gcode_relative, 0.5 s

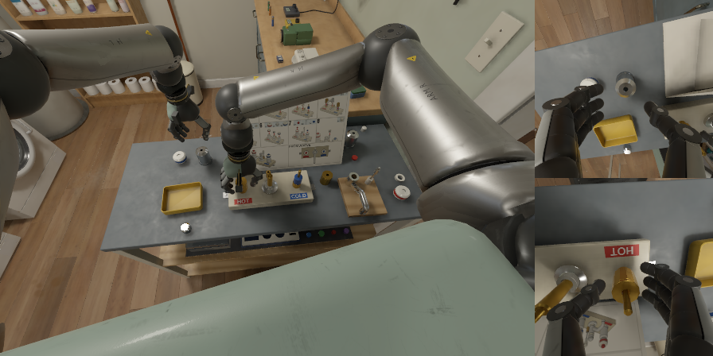R 475 -34 80, 0 6 -100, 15 99 6, 55, tips 0 -36 145, 23 32 146, 0 36 147, -23 34 146. L 672 82 142, 1 0 -100, -44 -90 0, 58, tips 0 39 145, 23 -37 146, 0 -37 147, -23 -37 146. Base. Head -16 58. Camera 123 -19 670, 51 -15 -85, -27 -96 0

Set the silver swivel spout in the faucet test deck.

T1 G91 G1 X0.2 Y0.1 Z9.0 A0.0 B0.0 C0.0 S46.6
T1 M100 (thumb) 0.0 2.8 0.1
T1 M100 (middle) 0.0 -4.1 0.0
